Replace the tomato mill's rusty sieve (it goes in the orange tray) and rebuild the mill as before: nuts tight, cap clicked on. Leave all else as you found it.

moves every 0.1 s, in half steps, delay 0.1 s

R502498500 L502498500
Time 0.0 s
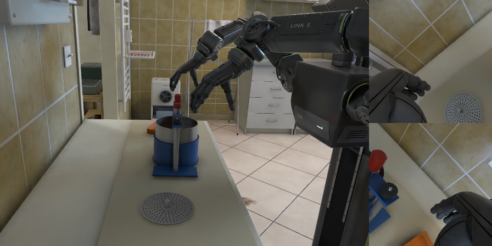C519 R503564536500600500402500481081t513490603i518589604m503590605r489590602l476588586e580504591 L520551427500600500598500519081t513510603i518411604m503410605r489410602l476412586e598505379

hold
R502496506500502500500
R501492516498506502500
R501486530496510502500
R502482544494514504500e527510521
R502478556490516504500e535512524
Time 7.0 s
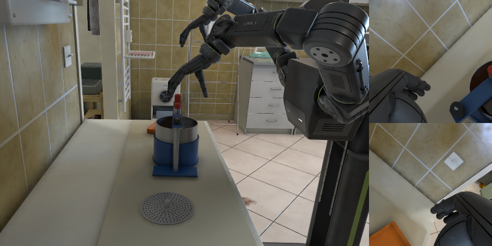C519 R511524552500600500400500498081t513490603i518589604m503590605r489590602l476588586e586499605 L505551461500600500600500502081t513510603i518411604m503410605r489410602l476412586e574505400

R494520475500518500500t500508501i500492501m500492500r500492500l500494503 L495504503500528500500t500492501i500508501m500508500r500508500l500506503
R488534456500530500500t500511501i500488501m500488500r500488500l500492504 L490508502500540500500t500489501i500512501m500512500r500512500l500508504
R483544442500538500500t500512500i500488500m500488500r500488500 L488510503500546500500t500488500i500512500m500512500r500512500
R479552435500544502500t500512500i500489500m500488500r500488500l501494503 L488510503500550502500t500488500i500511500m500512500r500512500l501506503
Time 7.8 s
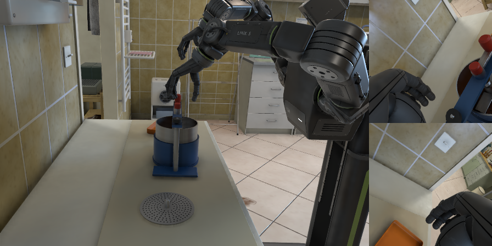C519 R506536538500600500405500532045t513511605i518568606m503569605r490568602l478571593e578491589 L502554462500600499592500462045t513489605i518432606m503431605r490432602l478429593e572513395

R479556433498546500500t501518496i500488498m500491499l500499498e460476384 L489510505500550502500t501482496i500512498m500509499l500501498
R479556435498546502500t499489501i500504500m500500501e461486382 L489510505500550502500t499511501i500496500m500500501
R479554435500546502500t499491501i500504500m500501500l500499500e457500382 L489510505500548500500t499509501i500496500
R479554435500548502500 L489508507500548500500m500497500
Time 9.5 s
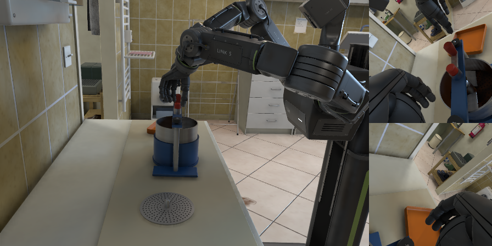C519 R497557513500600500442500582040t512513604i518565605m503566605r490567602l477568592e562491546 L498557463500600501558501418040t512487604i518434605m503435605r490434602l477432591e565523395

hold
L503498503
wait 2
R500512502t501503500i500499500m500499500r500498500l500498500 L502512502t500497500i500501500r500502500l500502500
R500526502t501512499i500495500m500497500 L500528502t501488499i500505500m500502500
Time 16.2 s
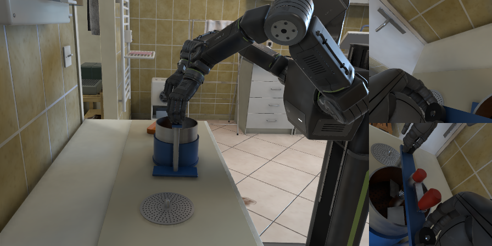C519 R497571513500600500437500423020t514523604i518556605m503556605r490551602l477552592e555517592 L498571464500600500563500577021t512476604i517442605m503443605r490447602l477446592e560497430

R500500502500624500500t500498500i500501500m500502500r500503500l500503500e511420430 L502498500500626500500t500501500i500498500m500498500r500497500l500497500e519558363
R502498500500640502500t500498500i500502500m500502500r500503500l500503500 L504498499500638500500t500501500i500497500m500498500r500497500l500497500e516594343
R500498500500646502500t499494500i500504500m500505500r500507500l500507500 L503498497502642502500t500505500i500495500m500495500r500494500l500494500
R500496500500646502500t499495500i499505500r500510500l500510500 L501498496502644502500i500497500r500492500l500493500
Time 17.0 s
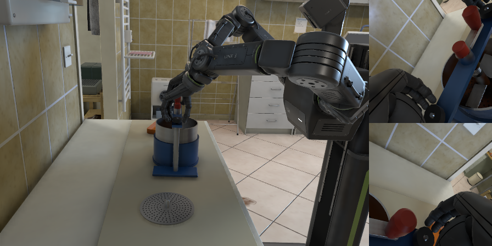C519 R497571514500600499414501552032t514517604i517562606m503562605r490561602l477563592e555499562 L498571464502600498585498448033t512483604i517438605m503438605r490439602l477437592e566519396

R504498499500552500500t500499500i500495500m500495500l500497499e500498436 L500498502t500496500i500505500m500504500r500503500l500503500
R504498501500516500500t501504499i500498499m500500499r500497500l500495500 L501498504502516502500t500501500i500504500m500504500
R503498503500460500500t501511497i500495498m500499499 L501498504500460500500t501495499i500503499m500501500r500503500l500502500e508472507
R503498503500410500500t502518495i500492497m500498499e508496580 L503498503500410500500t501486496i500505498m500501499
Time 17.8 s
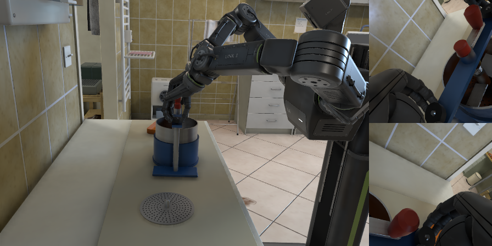C519 R497571513501600500406501534021t513523604i518557605m503556604r490553602l477555592e556498566 L498571463502600500594498467020t511475603i518442605m503443605r490446602l476444592e567515398

R502498502498352502500l500499500 L498496502497354503500t505484496i499512497e459436620
R501498504497358503500t501513497i500491498m500497500 L500498502497358503500t504487497i500509498m500503499r500501500e466430643
R499498504497380503500t501504499i500497499m500499499l500501500 L500498502497380503500t502495499i500502499m500501499r500499500e481434644
R498498502497410503500t501499500i500500499m500500499r500501500 L500496502497408503500t500500499i500499500m500499500r500498500l500499500e489452617
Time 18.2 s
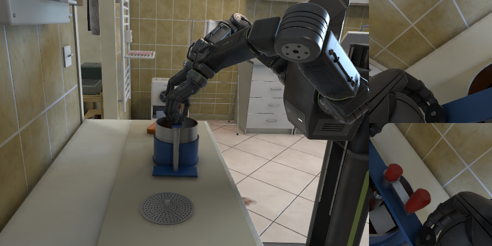C519 R497571513502600501412502453020t512524604i517557605m503556605r490552602l477553592e556508586 L498571464502600501589498546020t510477604i518444605m503444605r490448602l476446592e562503415

R500498502497446503500t500498500i500501500m500501500r500502500l500502500 L502496502498446502500t500501500i500498500m500498500r500497500l500498500
R502498500498484502500t499498500i500501500m500502500r500503500l500503500 L502496500498482500500t501501500i500498500m500498500r500497500l500497500
R504498499498540500500t499498500i500502500m500503500r500504500l500504500 L502498498500538500500t501502500i500497500m500497500r500497500l500496500
R503498497500590500500t500496500i500503500m500504500r500505500l500505500 L503500497500590500500t501503500i500496500m500496500r500496500l500495500e518522414
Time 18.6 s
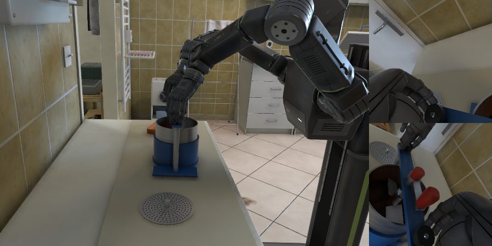C519 R497571514500600500436500423024t513521604i518559605m503557604r490553602l477556592e555517592 L498571464500600500564500576025t509478604i518441605m503442605r490445602l476444592e561497429

R503498497500624500500t500497500i500503500r500503500l500503500 L503500497500624500500t501503500i500498500e519556365
R501496496500638502500e500432410 L506498499500640500500t501503500i500499500m500499500r500495500l500495500e519592346
R500496498500644502500t500498500r500506500l500506500 L503498497502644502500t502503500r500495500l500495500
R498498500501646504500m500501500l500505500e484464381 L501498496502646502500m501500500
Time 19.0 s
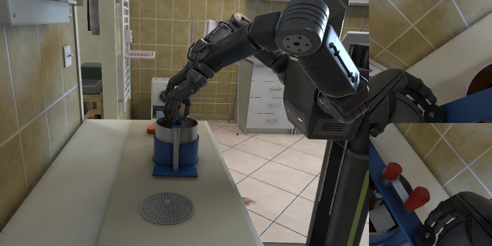C519 R497571514502600500404502472031t513518604i518562605m503561604r490558602l477560592e557505582 L498571464502600500596498528031t510482604i518438605m503438605r490441602l476439592e563504412

R498496502501648504500m500501501e486468364 L499498496503646503500
R502496502503644503500t500503500i500497500m501498501r500495500l500498500 L500496498503642503500t501497501i500503500m500502501r500504500l501504500
R504496499502620502500t500505500i500495500m501496500l500496500e493488375 L500496498503618505500t501496501i500505500m500504501r500505500l501505500
R504498499502590502500i500495500m500495500r500494500 L498496500505590503500t501496500i500505500m500505500r500505500l500505500
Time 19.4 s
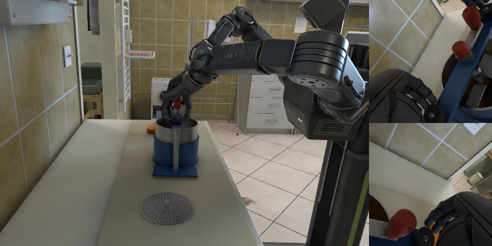C519 R497571514501600499415501552032t513517604i518562605m503562605r490562603l477564592e555500563 L498571464502600499585497448032t512483604i518439605m504438605r490438602l477436592e567518396

R504498499502552500500t500504500i500495500m500495500r500496500l500496500e501498438 L500496502505552503500t500495500i500505500m500505500r500504500l500504500
R505498503500516500500t500501500i500499500m500501500r500497500l500494500 L503498503502516502500t500495499i500502499m500502499l500503500
R503498503500460500500t501507498i500498499m500500499 L503498503500460500500t501488497i500506498m500502499r500505500l500505500
R503498503500410500500t502513497i500495498m500499499 L503498503498410500500t502482494i499509497m500504498
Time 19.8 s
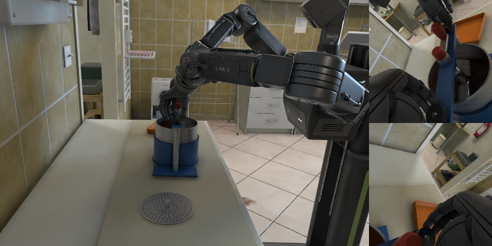C519 R497571513500600500440500580024t512521604i518557605m503557605r490555603l477558592e555499551 L498571463500600500560500420023t513479605i518443605m503444605r490444602l477442592e565525394

R503498503500376500500t502516496i499492498m500497499 L503498505500376500500t502482494e510420537
R503498503498360500500t501516495i499491498m500497499 L501496506500362502500i499511498m500505499l500502500
R503498503498354502500 L499496504500356502500t503484495i500512497r500501500
R503498503498352502500t501517495i500489497m500495499r500497500l500498500 L498496502499354504500e467432600
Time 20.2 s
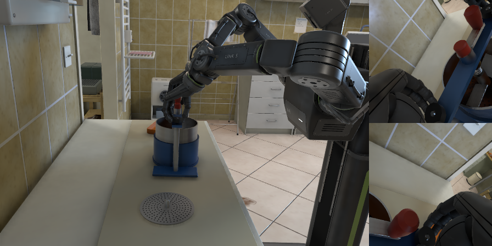C519 R497571513501600500406501534021t513523604i517557605m503557604r490554602l477555592e557498566 L498571463502600500594498467020t511476604i517443605m503444605r490448602l477446592e567515398

R501498504498352502500 L498496502497354503500t504484495m501505498e459436620
R500498502498358502500t500512497i500491498m500496499r500499500l500499500 L500498502497358503500t503487497i499508498m500504499e466430643
R498498502497382503500t500504499i500497499m500499499r500501500l500501500 L500496502497380503500t501495499i500502500m500501500e481432644
R498498502497410503500t501499500i499500500m500501500r500503500l500502500 L502496502497408503500t501500500i500499500m500499500r500499500l500499500e493446625
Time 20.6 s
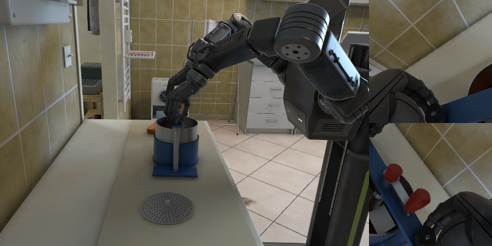C519 R497571513502600501412502453020t513524604i518557605m503557605r490552603l477553592e557508586 L498571464502600501589498546020t511477604i518444605m503445605r490449602l477447592e562504415

R500498502497446503500t500499500i500502500m500502500r500503500l500503500 L502496502498446502500t501501500i500498500m500498500r500498500l500498500
R502498500498482502500t500498500i500502500m500502500r500504500l500503500 L502498500498482500500t501501500i500498500m500498500r500497500l500497500
R502498500498540500500t499498500i500502500m500503500r500504500l500504500 L502498498500538500500t501502500i500498500m500498500r500497500l500497500e513494477
R503500497500590500500t500497500i500503500m500503500r500504500l500504500 L504498499500590500500t501505500i500496500m500495500r500493500l500493500e517522410
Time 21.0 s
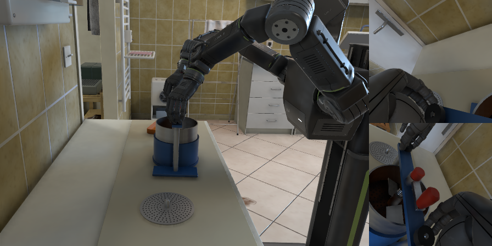C519 R497571514500600500436500423025t513522604i517560605m503558605r490555603l477556592e555517592 L498571464500600500564500577025t510479604i518441605m503442605r490447602l477445592e561497430

R503498497500624500500t500497500i500502500r500504500l500504500e511422430 L504498499502626500500t502506500m500496500r500491500l500491500e515564357
R503496495500638502500t500497500m500502500r500505500l500506500 L505500497500640500500t502504500e513602337
R499496496500644502500t500497500 L501498494500644502500
R498498500501648504500 L499498496500644502500
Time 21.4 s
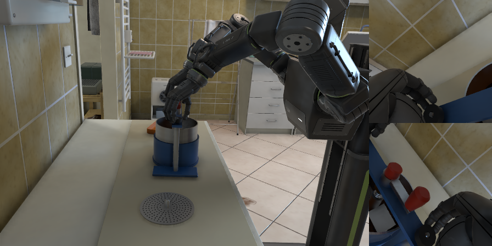C519 R498571513502600500404502472031t513518604i517562605m503561605r489561603l476562592e557505583 L498571465502600500596498527034t512484604i518438605m503438606r490438602l477436592e563504412

R498496502501648504500e488468361 L499498496503646503500
R503496503503640503500 L502496498503638503500
R504496501502600502500 L500496498505600505500
R504498499502556502500
